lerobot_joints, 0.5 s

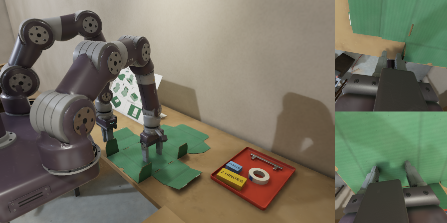R joints -22 52 25 85 0 18 -68, 438 -36 815, 0 0 -100, 100 1 0, 69. L joints -10 29 39 113 5 -1 6, 327 142 856, 1 0 -100, 1 -100 0, 24. Torso joints 761. Base. Camera -84 -652 1396, 64 65 -41, 72 -70 2
{"right_j1.pos": -22.0, "right_j2.pos": 52.3, "right_j3.pos": 24.7, "right_j4.pos": 84.5, "right_j5.pos": -0.1, "right_j6.pos": 18.5, "right_j7.pos": -68.5, "right_grip.pos": 73, "left_j1.pos": -10.1, "left_j2.pos": 29.1, "left_j3.pos": 38.9, "left_j4.pos": 112.8, "left_j5.pos": 5.0, "left_j6.pos": -1.2, "left_j7.pos": 5.6, "left_grip.pos": 25, "t1.pos": 761.3, "forward.pos": 0.0, "left.pos": 0.0, "turn_left.pos": 0.0}

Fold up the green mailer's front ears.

{"right_j1.pos": -22.1, "right_j2.pos": 52.9, "right_j3.pos": 25.0, "right_j4.pos": 84.2, "right_j5.pos": 0.2, "right_j6.pos": 17.3, "right_j7.pos": -68.2, "right_grip.pos": 73, "left_j1.pos": -22.8, "left_j2.pos": 36.8, "left_j3.pos": 34.8, "left_j4.pos": 109.0, "left_j5.pos": 10.2, "left_j6.pos": -0.9, "left_j7.pos": 13.0, "left_grip.pos": 25, "t1.pos": 760.7, "forward.pos": 0.2, "left.pos": 0.0, "turn_left.pos": 0.0}
